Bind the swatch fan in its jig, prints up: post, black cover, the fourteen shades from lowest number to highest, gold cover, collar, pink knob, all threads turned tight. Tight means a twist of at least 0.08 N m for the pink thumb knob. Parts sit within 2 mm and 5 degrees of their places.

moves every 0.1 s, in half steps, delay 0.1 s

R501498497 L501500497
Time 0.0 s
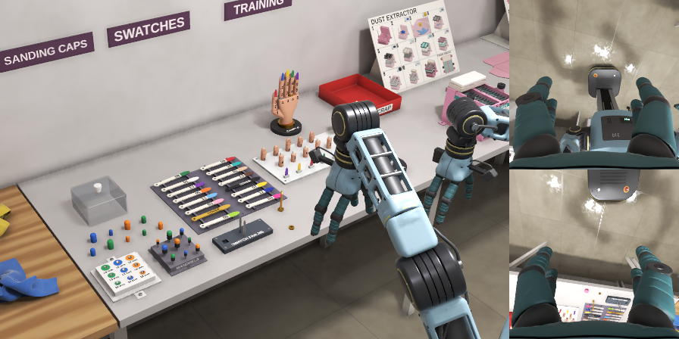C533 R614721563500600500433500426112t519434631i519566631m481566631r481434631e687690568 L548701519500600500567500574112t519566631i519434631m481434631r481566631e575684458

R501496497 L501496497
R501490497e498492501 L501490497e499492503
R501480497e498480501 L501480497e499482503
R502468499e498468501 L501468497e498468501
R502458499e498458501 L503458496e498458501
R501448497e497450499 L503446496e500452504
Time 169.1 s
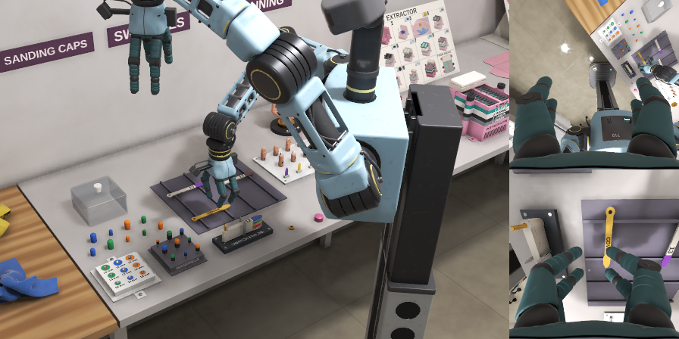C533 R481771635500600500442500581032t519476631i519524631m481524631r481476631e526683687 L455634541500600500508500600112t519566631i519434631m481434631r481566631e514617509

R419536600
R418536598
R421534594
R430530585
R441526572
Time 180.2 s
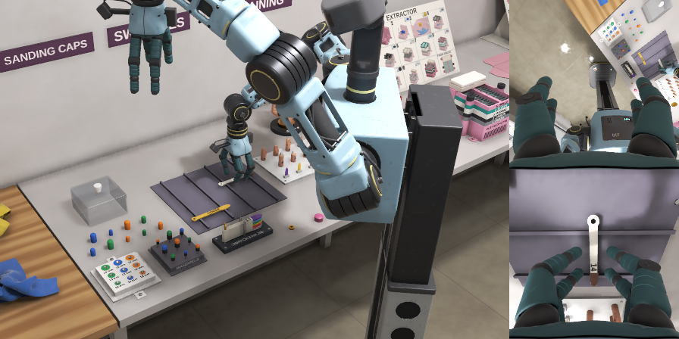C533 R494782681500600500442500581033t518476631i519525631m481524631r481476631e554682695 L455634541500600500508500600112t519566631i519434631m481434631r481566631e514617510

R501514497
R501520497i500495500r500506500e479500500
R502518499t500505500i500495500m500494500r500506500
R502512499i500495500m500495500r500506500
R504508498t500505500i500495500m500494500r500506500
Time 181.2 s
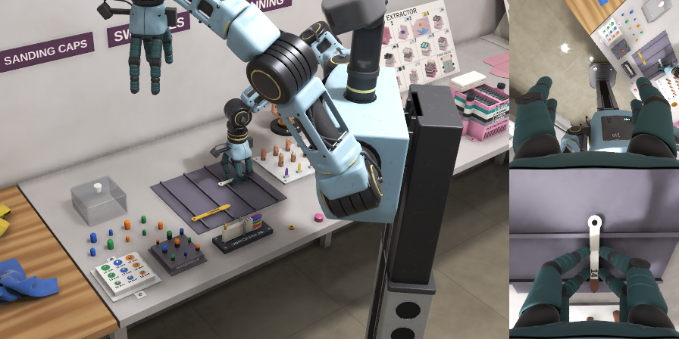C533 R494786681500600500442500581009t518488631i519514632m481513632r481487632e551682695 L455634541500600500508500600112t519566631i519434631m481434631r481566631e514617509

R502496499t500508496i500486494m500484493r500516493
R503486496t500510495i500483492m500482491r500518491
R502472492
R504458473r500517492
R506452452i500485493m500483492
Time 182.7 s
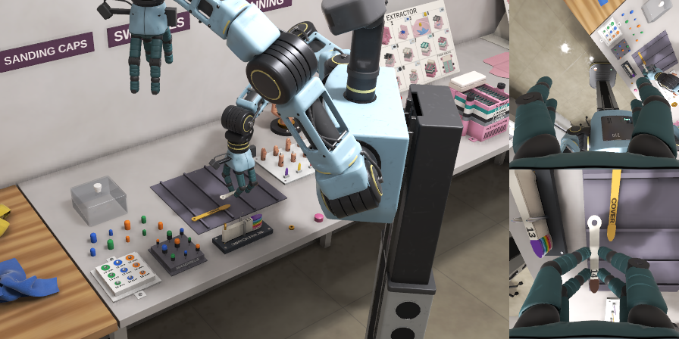C533 R497769639505600500442503581007t518489630i519512631m481511631r481489631e538681692 L455634541500600500508500600112t519566631i519434631m481434631r481566631e514617509

R510494386496500480500
R507500403495500482500
R506502426496500488500
R504502448
R505502470498500496500
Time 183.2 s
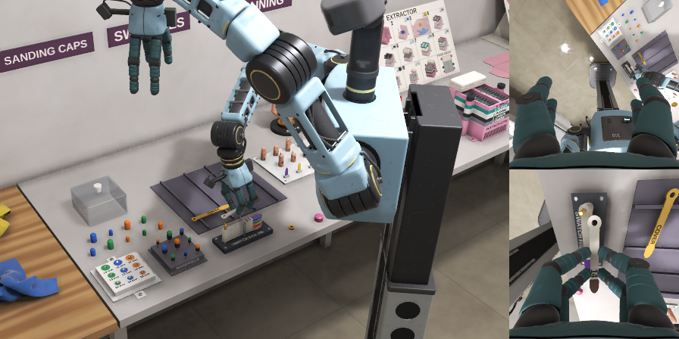C533 R498767617518598498443512581007t518489630i519512631m481511631r481489631e518683682 L455634541500600500508500600112t519566631i519434631m481434631r481566631e514617509

hold
hold
hold
hold
R501502502
R501504502500498500500
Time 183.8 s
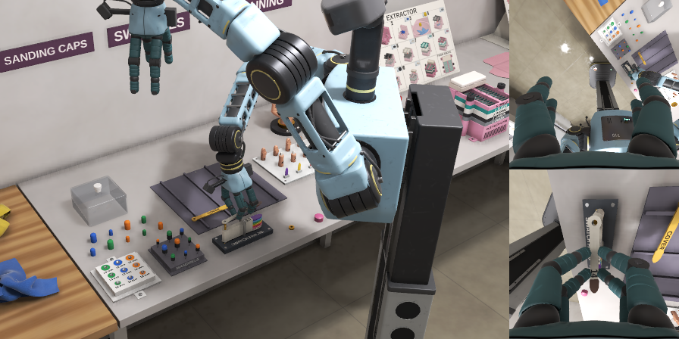C533 R498767613520598497443514581007t518489630i519512631m481511631r481489631e515684680 L455634541500600500508500600112t519566631i519434631m481434631r481566631e514617509

R503506501
R503506501
R504506500
R504506498
hold
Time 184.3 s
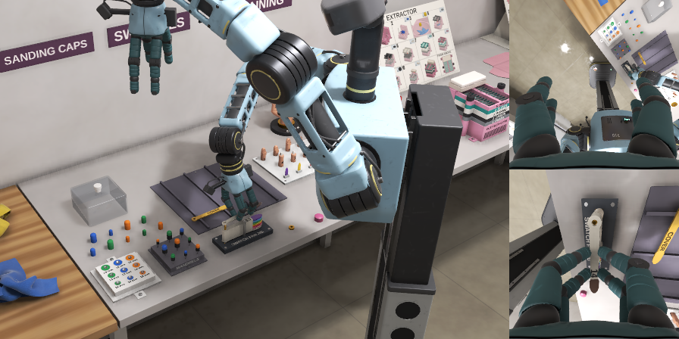C533 R498769614520598497442514580007t518489630i519512631m481511631r481489631e515685680 L455634541500600500508500600112t519566631i519434631m481434631r481566631e514617509

hold
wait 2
R501502497501504502500
R498506496503508501500
R498510496
R501514497501504502500
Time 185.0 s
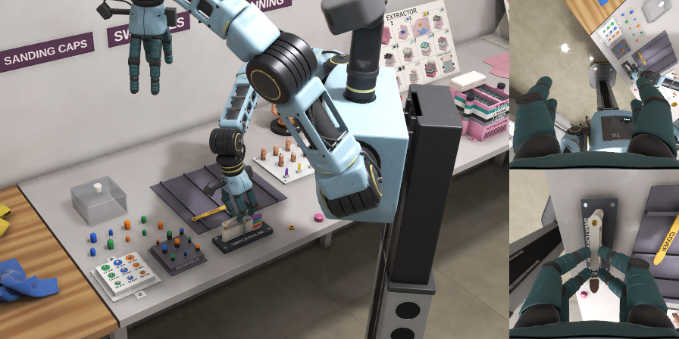C533 R498770614520598497444514582007t518489630i519512631m481511631r481489631e515685679 L455634541500600500508500600112t519566631i519434631m481434631r481566631e514617509

R504518500501500511500
R507520501503496523500e505502504
R510520502505494531500e506500506
R511518499503494532500
R508512498503496523500t500508497i500484492
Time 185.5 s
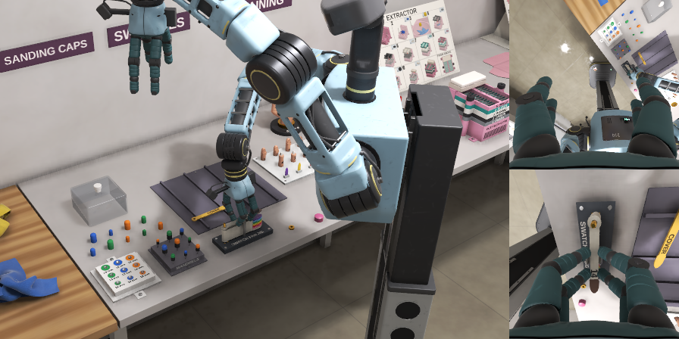C533 R499774614510599499443507582007t518489630i519512631m481511631r481489631e515686679 L455634541500600500508500600112t519566631i519434631m481434631r481566631e514617509

hold
hold
hold
hold
Rt500507498i500488495m500487495r500513495
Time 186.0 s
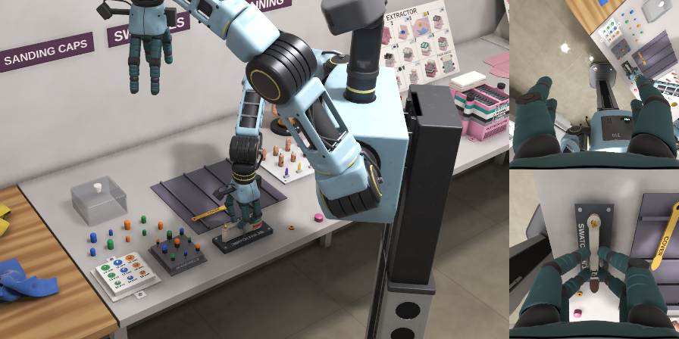C533 R499775614500600501441500581007t518489630i519512631m481511631r481489631e516687680 L455634541500600500508500600112t519566631i519434631m481434631r481566631e514617509

Rt500502499i500496498m500495498r500504498
R502498499t500499500i500501500m500501500r500499500
Rt500497500i500503500m500503500r500497500
Rt500495500i500505500m500505500r500495500
Rt500488500i500512500m500513499r500488499
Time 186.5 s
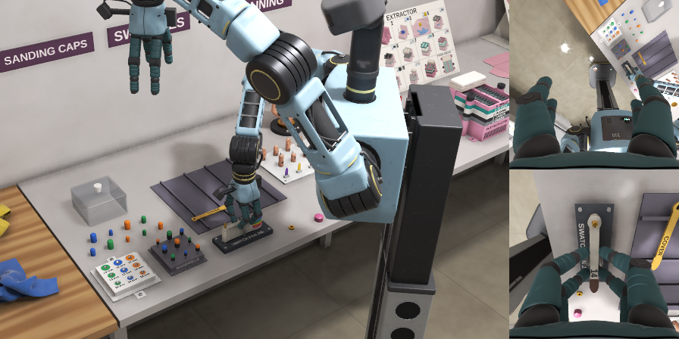C533 R499775614500600501441500581012t518486631i519514631m481514631r481486631e516687680 L455634541500600500508500600112t519566631i519434631m481434631r481566631e514617509

Rt500490500i500509500m500510499
Rt500494500m500507500r500493500
Rm500502500
R502500499
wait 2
R502496499
R502486499
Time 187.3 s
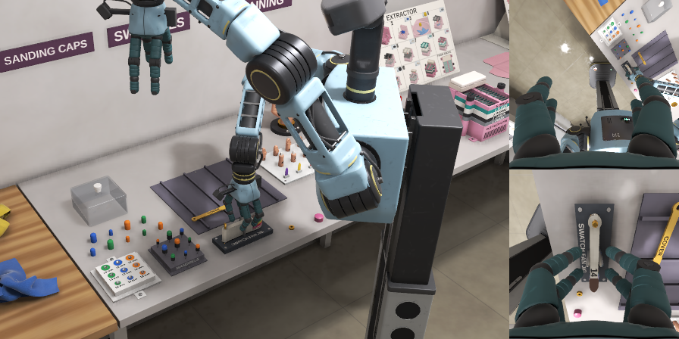C533 R499775614500600501441500581031t518476631i519524631m481524631r481475631e516687680 L455634541500600500508500600112t519566631i519434631m481434631r481566631e514617509

R499472503
R486460516
R469456535
R447474558500502500500
R428498574
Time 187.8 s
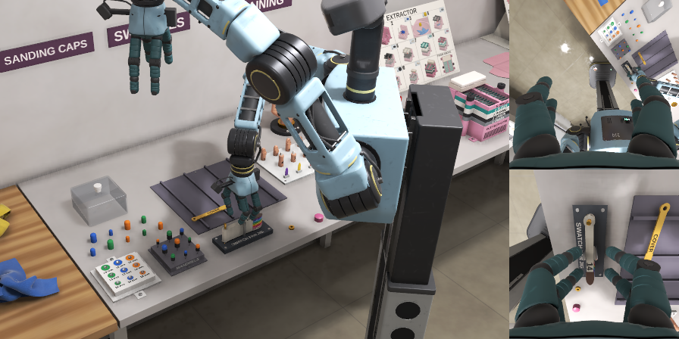C533 R497770616500600501441500581031t518476631i519524631m481524631r481475631e518684682 L455634541500600500508500600112t519566631i519434631m481434631r481566631e514617509

R422530582
R425554581501502502500
R436562570
R447560558
R461546541
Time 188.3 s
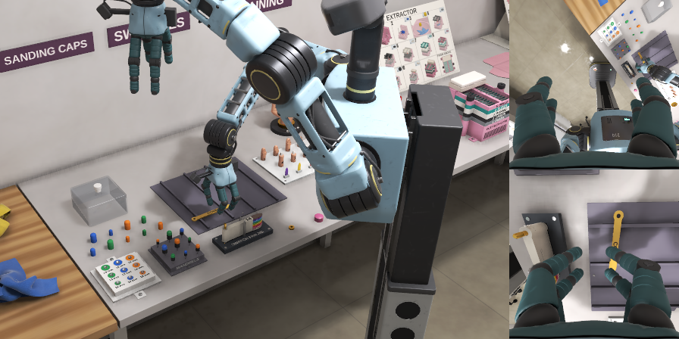C533 R482775631500600500442500582031t518476631i519524631m481524631r481475631e522683685 L455634541500600500508500600112t519566631i519434631m481434631r481566631e514617509

R474532527
R488518516
R495508507
hold
hold
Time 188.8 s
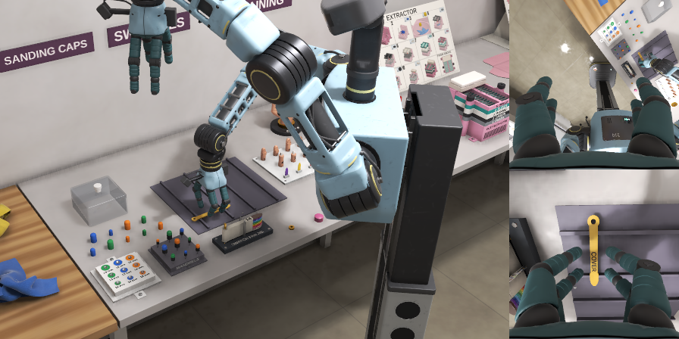C533 R477782638500600500442500582031t518476631i519524631m481524631r481475631e521686684 L455634541500600500508500600112t519566631i519434631m481434631r481566631e514617509

hold
R502506499t500504500i500496500m500495500r500505500
R502514499
R502520499t500504500i500496500m500495500r500505500
R501520497t500504500i500496500m500495500r500505500
R501514497t500504500i500496500m500495500r500505500
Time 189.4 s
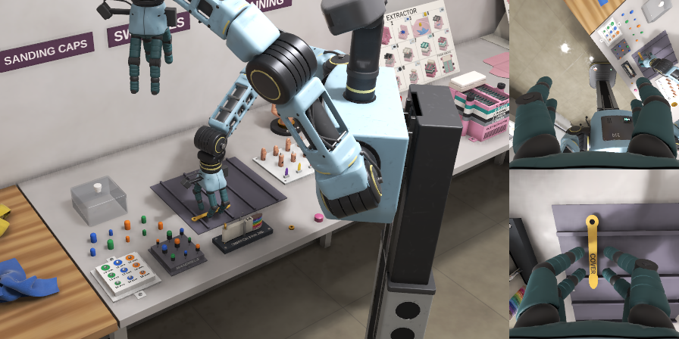C533 R477784638500600501442499582024t518480631i519520631m481520631r481480631e521687683 L455634541500600500508500600112t519566631i519434631m481434631r481566631e514617509

Rt500504500i500496500m500495500r500505500
Rt500504500i500496500m500495500r500505500
Rt500504500i500496500m500495500r500505500
Rt500504500i500496500m500495500r500505500
Rt500504500i500496500m500499500r500501500
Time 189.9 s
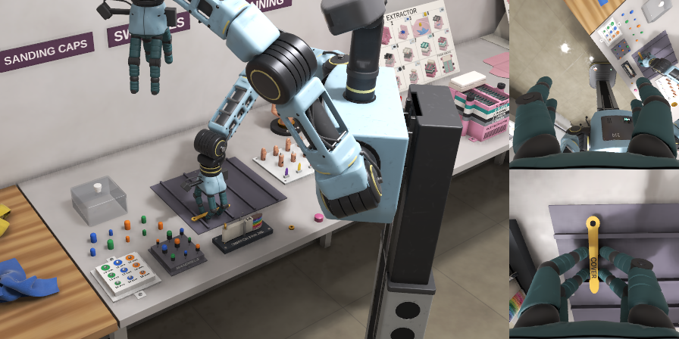C533 R476786638500600501442499582013t518486631i519515631m481513631r481486631e520688683 L455634541500600500508500600112t519566631i519434631m481434631r481566631e514617509

Rt501500500i500496500m500500499
R502496499t500503499i500495498m500493497r500507497
R502484499t500507497i500489495m500486494r500514494e498488501
R504470498t500511495i500485493m500482492r500518492
R509446491498500496500
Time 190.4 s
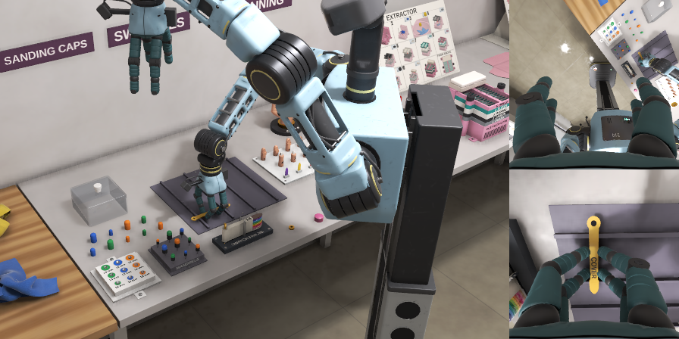C533 R476785638500600501442499582008t518488631i519512631m481512631r481488631e521687683 L455634541500600500508500600112t519566631i519434631m481434631r481566631e514617509

R518428479499500494500
R538418457498500488500t500509496
R557420436498500483500
R572438419498498479500
R579456410497498477500
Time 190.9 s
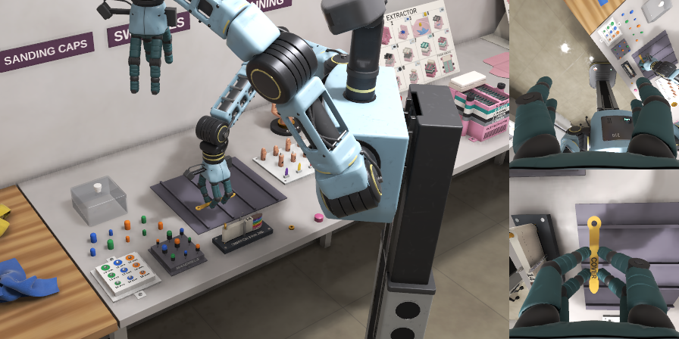C533 R481772632505600499442503582007t519489630i519512630m481511631r481488631e522682685 L455634541500600500508500600112t519566631i519434631m481434631r481566631e514616509

R577478414497500477500
R569492425497500481500e461504469
R553502442498500488500e469506476
R539502459498500492500
R524502476
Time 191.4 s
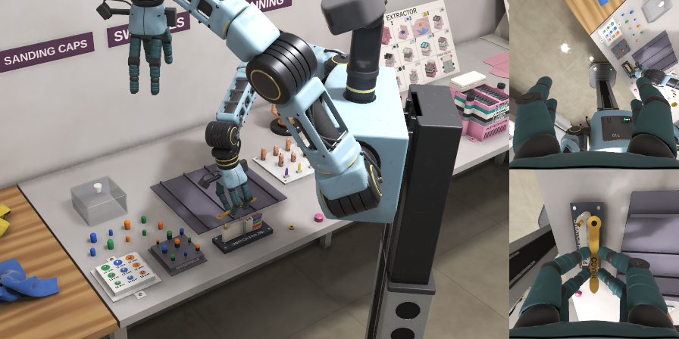C533 R495767616518598498443512581007t519489630i519512630m481511631r481488631e516682681 L455634541500600500508500600112t519566631i519434631m481434631r481566631e514617509

hold
hold
R504500498
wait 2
R502502499
R501504502500498500500
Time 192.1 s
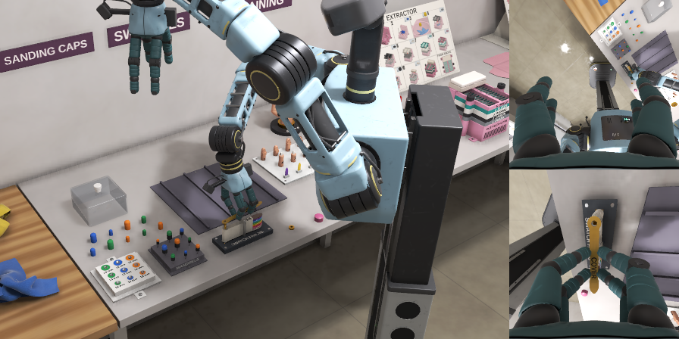C533 R498767613520598497443514581007t519489630i519512630m481511631r481488631e515683679 L455634541500600500508500600112t519566631i519434631m481434631r481566631e514617510

R503506501
R503506501
R502506499
R502504499
hold
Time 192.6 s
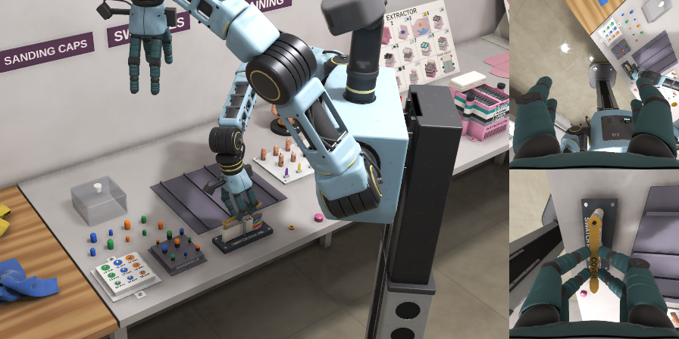C533 R498769614520598497443514581007t519489630i519512630m481511631r481488631e515683679 L455634541500600500508500600112t519566631i519434631m481434631r481566631e514617510

hold
R502500499
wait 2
R501504497501504502500
R500506496503508501500
R500512496
R501514497501504502500
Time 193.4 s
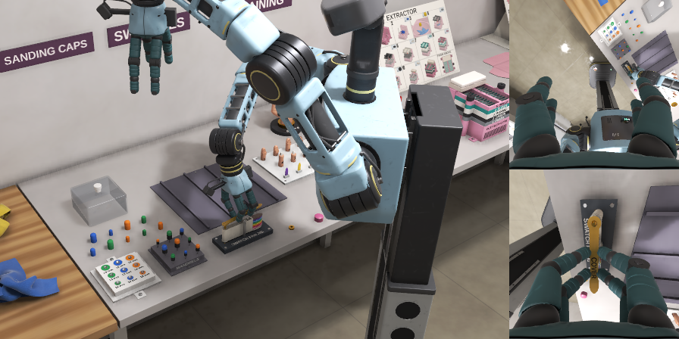C533 R498770614519598497444513582007t519489630i519512630m481511631r481488631e514684679 L455634541500600500508500600112t519566631i519434631m481434631r481566631e514617510

R504516498501498511500
R507516501502496521500
R510516502504494529500
R512514501503494532500
R508508498502496526500
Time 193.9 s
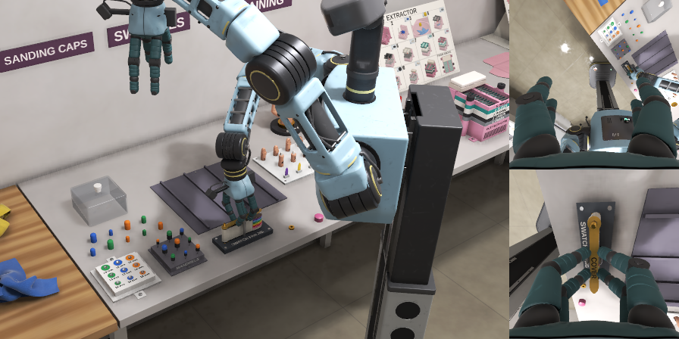C533 R498773614511599499443507582007t519489630i519512630m481511631r481488631e515685679 L455634541500600500508500600112t519566631i519434631m481434631r481566631e514617510

R505504497i501485493m501484493r501517492
hold
hold
R502500499
hold
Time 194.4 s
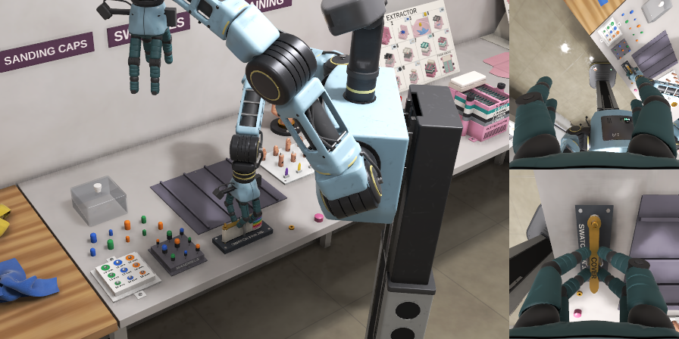C533 R499774614499600500441500581007t519489630i519512630m481511631r481489631e516686680 L455634541500600500508500600112t519566631i519434631m481434631r481566631e514617510

Rt500504498i500492497m500492497r500509497
Rt500501500i500501500m500499500r500499500
Rt500498500i500502500m500502500r500498500
Rt500497500i500503500m500504500r500497500
Rt500497500
hold
Ri500501500m500502500r500498500
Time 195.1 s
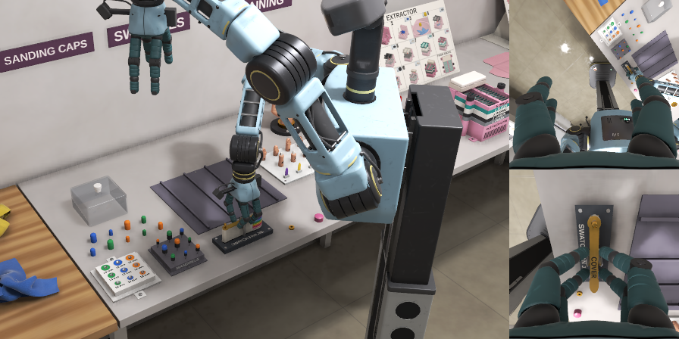C533 R499774614500600500441500581012t519486630i519514631m481514631r481486631e516686680 L455634541500600500508500600112t519566631i519434631m481434631r481566631e514617510

Rt500499500i500502500
R502494499t500498501
R502484499r500499500
R502470499
R502454499
R502442499
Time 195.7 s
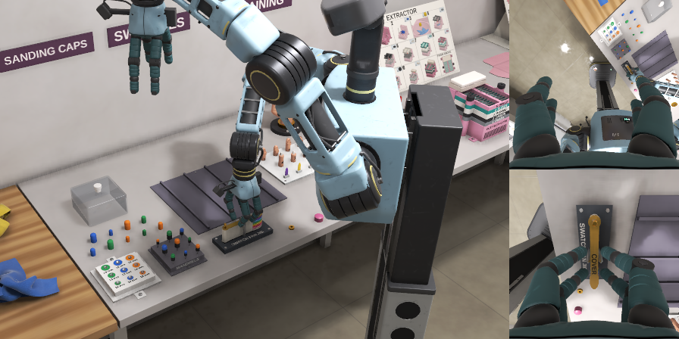C533 R499772614500600500441500581018t519483631i519517631m481517631r481483631e516685680 L455634541500600500508500600112t519566631i519434631m481434631r481566631e514617510

R502438499
R502444499
R502456499
R502470499e500482500
hold
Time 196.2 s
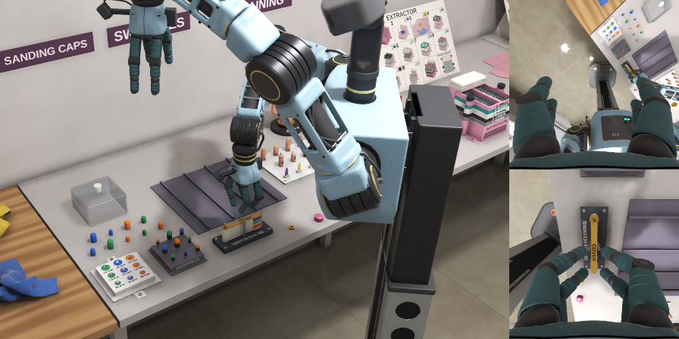C533 R499761614499600500441500581018t519483631i519517631m481517631r481483631e519680683 L455634541500600500508500600112t519566631i519434631m481434631r481566631e514617510

hold
hold
hold
hold
B492500495
B478500487
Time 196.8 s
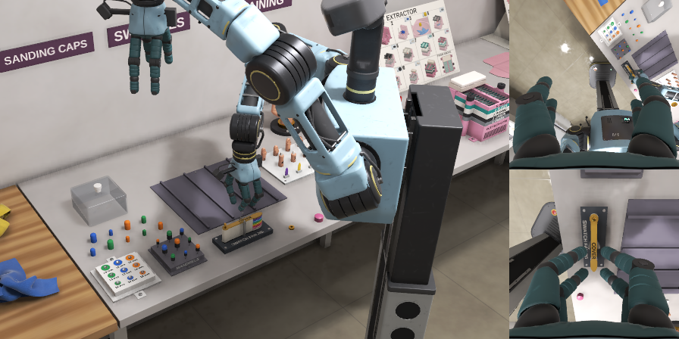C533 R499759614500600500441500581018t519483631i519517631m481517631r481483631e518679683 L455634541500600500509500600112t519566631i519434631m481434631r481566631e514617510

B462500478
B451500471
B444501467
B443501466
B447501468
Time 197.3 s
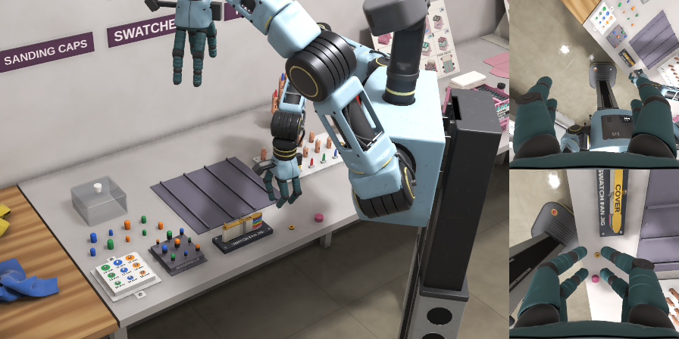C533 R528759618499600500449499586018t519483631i519517631m481517631r481483631e549679685 L478633550500600500518500598112t519566631i519434631m481434631r481566631e530616512

B456500473
B468500481
R495500498 B483500490
hold
hold
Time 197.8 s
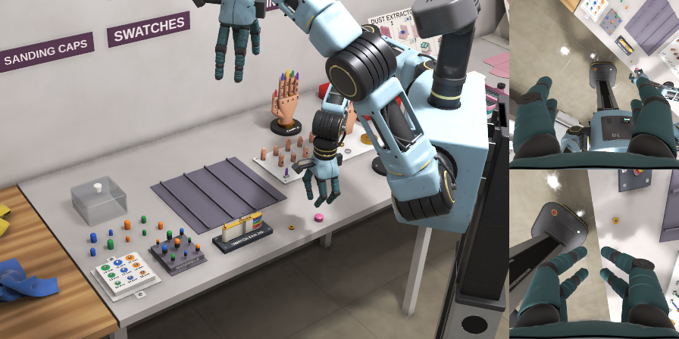C533 R550759619499600500456499590018t519483631i519517631m481517631r481483631e580679683 L495634555500600500525500597112t519566631i519434631m481434631r481566631e545617514

hold
hold
hold
hold
hold
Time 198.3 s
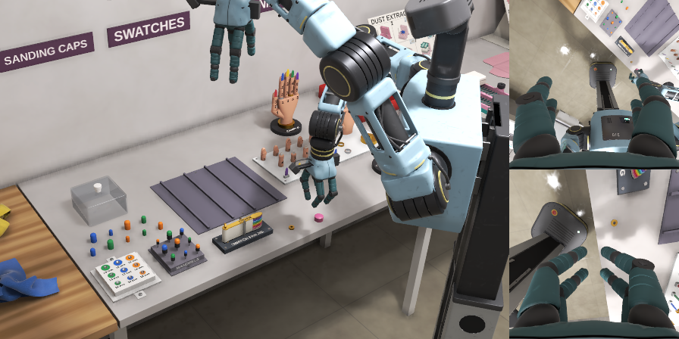C533 R548759619500600500456500590018t519483631i519517631m481517631r481483631e579679684 L493634555500600500525500597112t519566631i519434631m481434631r481566631e545617514

hold
hold
Rt500497501i500503501m500504501r500497501
Rt500484503i500516504m500516503r500484503 L505498497
Rt500467503i500533504m500533503r500467503
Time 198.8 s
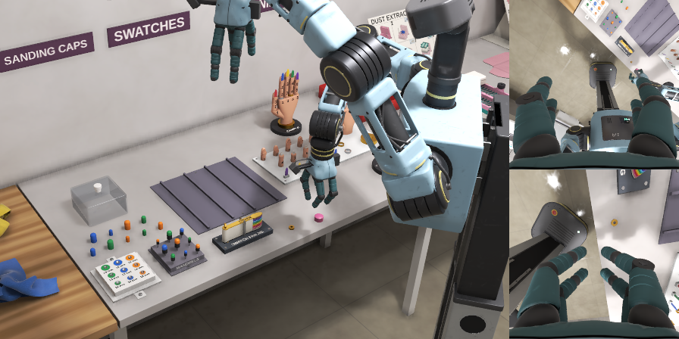C533 R548759619500600500456500590021t519481632i519518631m481518632r481482632e580679684 L493634555500600500525500597112t519566631i519434631m481434631r481566631e545617514

Rt500461500i500541500m500542500r500458500
Rt500467497i500535497m500536497r500464497
Rt500481496i500522496m500522496
Rr500490497
hold
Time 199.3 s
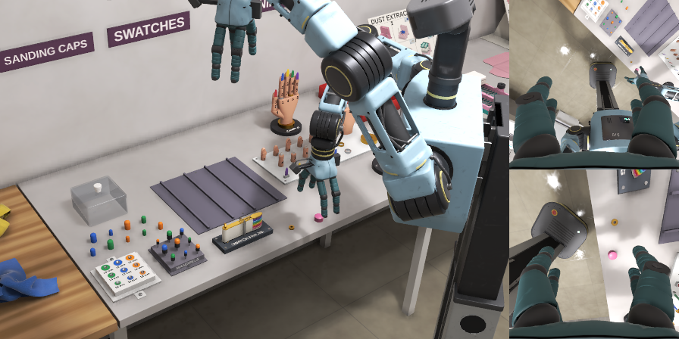C533 R548759619500600500456500590112t519435632i519563632m481564632r481436632e580679684 L493634555500600500525500597112t519566631i519434631m481434631r481566631e545617514

Rt500500499i500501499m500500499r500500499
R496502502500488500500t500512500i500489500m500489500r500511500
R489510508500468500500i500489500m500488500r500511500
R479518516499444498500t500511500i500489500m500489500r500511500
R473526521500422500500t500511499i500490499m500490499r500510499
R467530524500402500500t500511498i500490499m500489499r500510499
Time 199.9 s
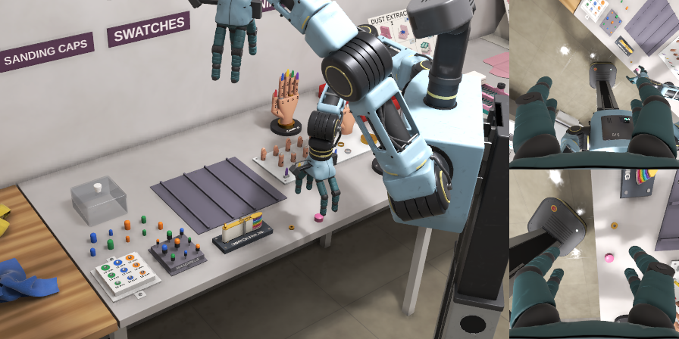C533 R547761620500600500443500582093t519446631i519555632m481554632r481445632e579679683 L493634555500600500525500597112t519566631i519434631m481434631r481566631e545617514

R466534525500388500500t500511491i500490496m500489494r500510495
R467536524500378500500t500516484i500489488m500487487r500512488e481494490
R471540522500372500500t500515483i500483482m500484482r500517482
R473546521501396502500t500512487i500485484m500486485r500515484
R472556519501434502500t500509492i500489488m500490489r500511488
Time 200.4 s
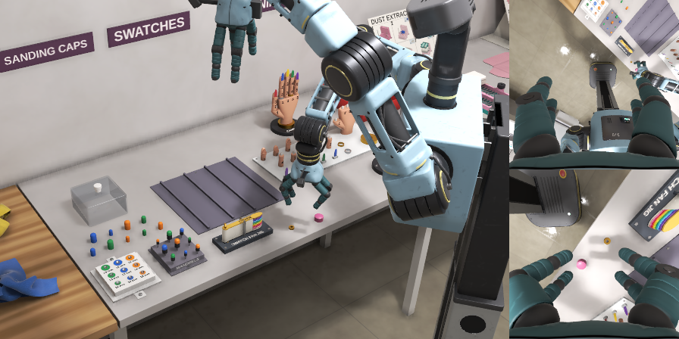C533 R540768625501600500402501519053t519468617i519537622m481536621r481463622e577678682 L493634555500600500525500597112t519566631i519434631m481434631r481566631e545617514

R475564520t500507497i500491493m500491494r500509493
R475568520t500503499i500493496m500493497r500507497
R480562518t500503500i500498498m500497498r500503498
R483548511i500498499m500497499r500503499
R489530506i500498499
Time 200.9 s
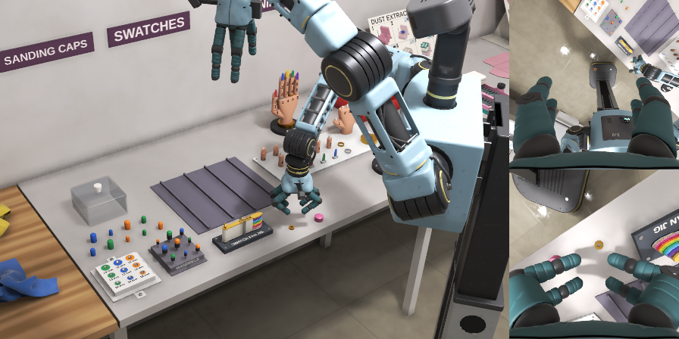C533 R535779629500600500400500491030t519478609i519523610m481523610r481477610e573683680 L493634555500600500525500597112t519566631i519434631m481434631r481566631e545617514

R496514502m500499500
hold
Ri500499500
hold
hold
R499516498
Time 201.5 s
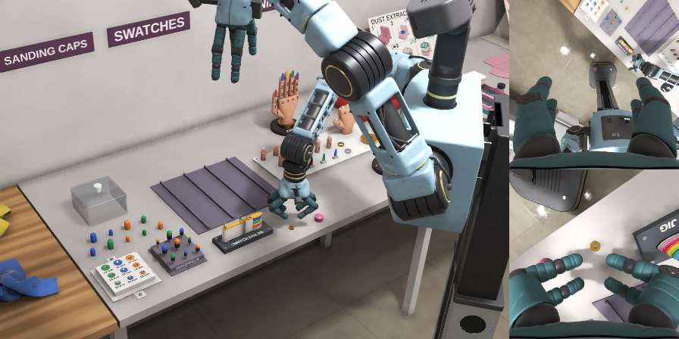C533 R533785631500600500400500491026t519479609i519521609m481521609r481479609e572685679 L493634555500600500525500597112t519566631i519434631m481434631r481566631e545617514

R498534496
R498544496
R499542498
R501528497
hold
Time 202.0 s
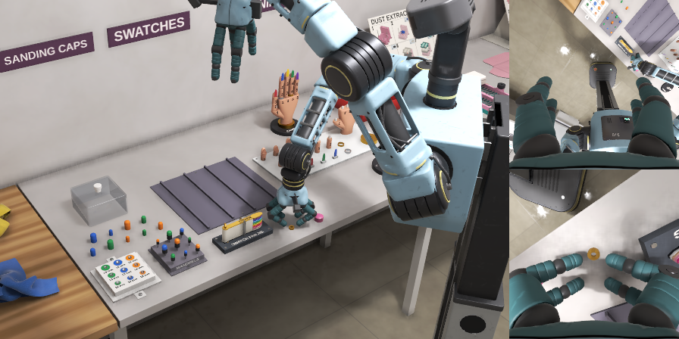C533 R532791630500600500400500491026t519479609i519521609m481521609r481479609e570688677 L493634555500600500525500597112t519566631i519434631m481434631r481566631e545617514

hold
hold
hold
Rt500505500i500495500m500495500r500505500
hold
Rt500505500i500495500m500495500r500505500
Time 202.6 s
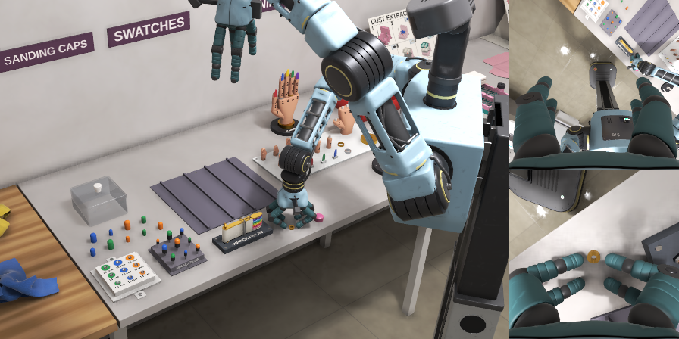C533 R532793630500600500400500491021t519482610i519519609m481519609r481481609e570689676 L493634555500600500525500597112t519566631i519434631m481434631r481566631e545617514

Rt500505500i500495500m500495500r500505500
Rt500505500i500495500m500495500r500505500
Rt500505500i500495500m500495500r500505500
Rt500501500i500500501m500495500r500505500
R502500499i500501500m500495500r500505500
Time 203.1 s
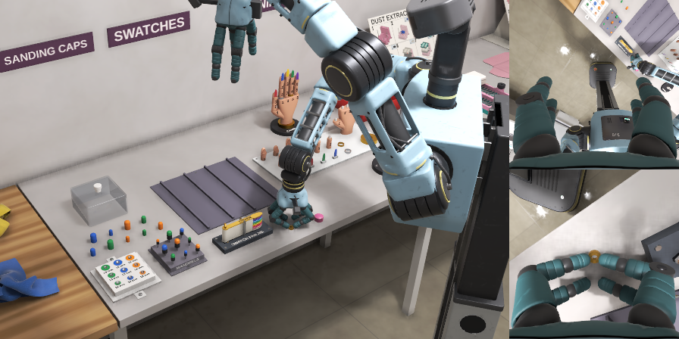C533 R532792630500600500400500491008t519488610i519513609m481512609r481488609e570689676 L493634555500600500525500597112t519566631i519434631m481434631r481566631e545617514

Rm500495500r500505500
Rm500495500r500505500
Rt500501499i500498499m500499499r500501499
Rt500503498i500496498m500498498r500502498
Ri500495498m500498497r500502497
R502498499t500503498m500497497
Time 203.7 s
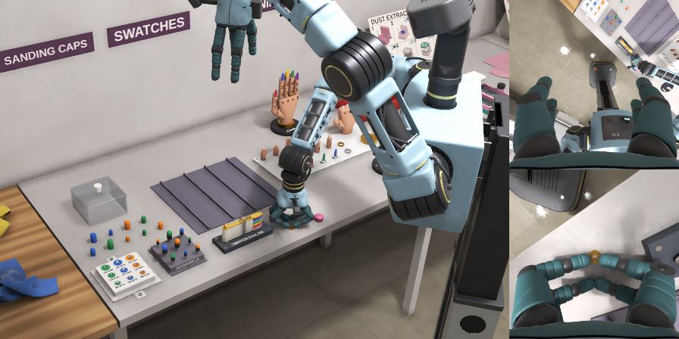C533 R532792630500600500400500491008t519489609i519513609m481507609r481493609e570689676 L493634555500600500525500597112t519566631i519434631m481434631r481566631e545617514

R502496499r500503498
R502492499t500503499i500496498m500497498
R502488499r500503498
R502482499i500495497m500496498
R502472499t500503498r500503498
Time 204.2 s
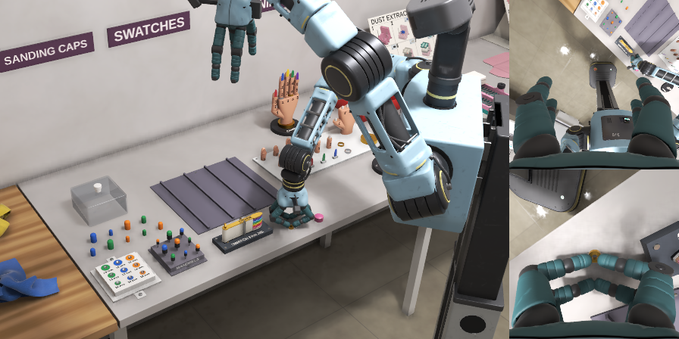C533 R532792630500600500400500491006t519490609i519512608m481506608r481494608e570689677 L493634555500600500525500597112t519566631i519434631m481434631r481566631e545617514

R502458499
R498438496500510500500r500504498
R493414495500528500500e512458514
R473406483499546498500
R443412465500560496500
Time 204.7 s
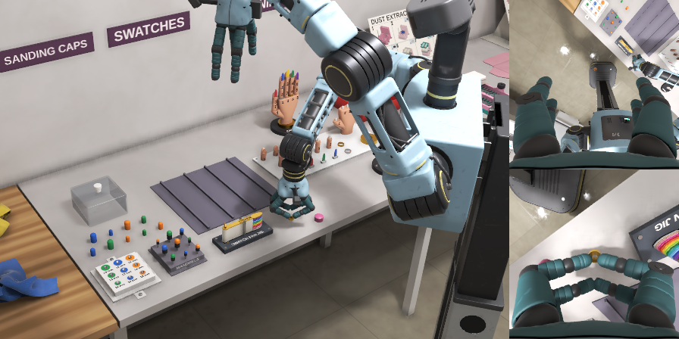C533 R532782630500600500400500496006t519490609i519512608m481506608r481494608e572684679 L493634555500600500525500597112t519566631i519434631m481434631r481566631e545617514

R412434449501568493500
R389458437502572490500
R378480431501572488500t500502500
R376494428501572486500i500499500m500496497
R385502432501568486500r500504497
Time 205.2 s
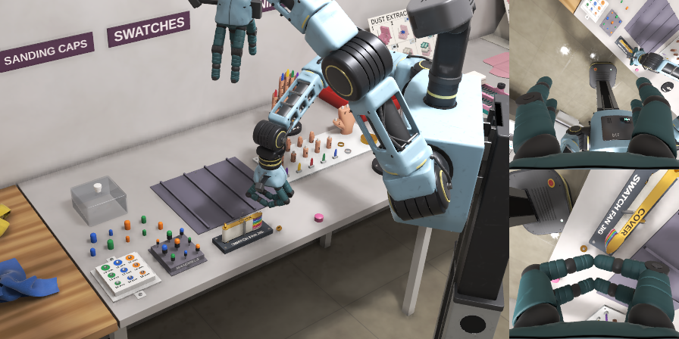C533 R517770623504600500407504536000t519493607i519507606m481506608r481494608e561681670 L493634555500600500525500597112t519566631i519434631m481434631r481566631e545617514

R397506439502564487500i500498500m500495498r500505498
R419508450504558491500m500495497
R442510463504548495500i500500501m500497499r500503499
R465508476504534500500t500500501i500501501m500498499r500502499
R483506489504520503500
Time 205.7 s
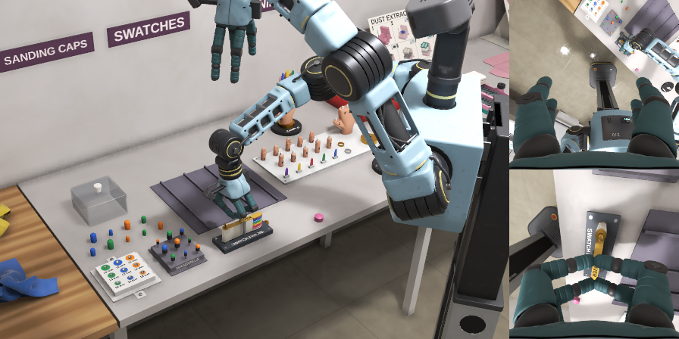C533 R495770610515599497436511576000t519494607i519507607m481506609r481494609e547688649 L493634555500600500525500597112t519566631i519434631m481434631r481566631e546617513

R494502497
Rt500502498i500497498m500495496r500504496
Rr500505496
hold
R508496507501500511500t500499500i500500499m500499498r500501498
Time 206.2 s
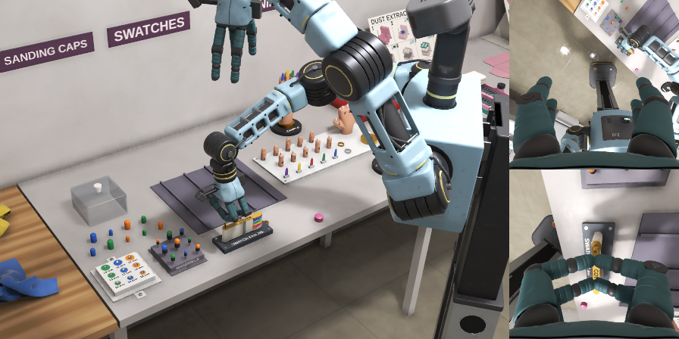C533 R492771608513599498443510582000t519494607i519507607m481506609r481494608e546689645 L493634555500600500525500597112t519566631i519434631m481434631r481566631e546617513

R518492513504498525500t500492501i500507501m500507500r500492500
R535486527505496527500t500488501i500512502m500515500r500484500
R550480539503496519500t500487501i500513502m500516501r500484501
R566482556500496509500m500511501r500489501
R580488569m500505500r500495500
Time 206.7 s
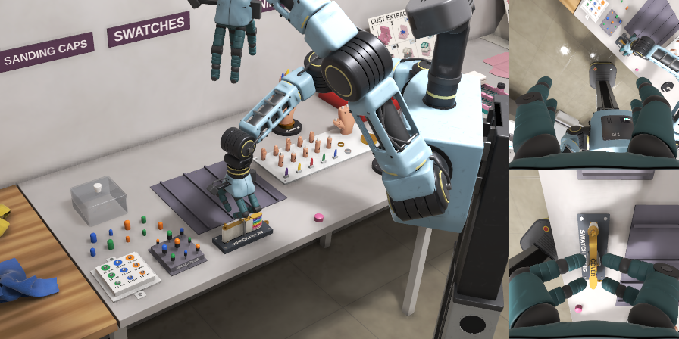C533 R497769613500600500441500581021t519481609i519518609m481520609r481480609e550684656 L493634555500600500525500597112t519566631i519434631m481434631r481566631e546617513

R590494579500496500500r500499500
R594500584
R588520576499496498500
R575550564501496497500m500499500
R553570544501496497500r500501500
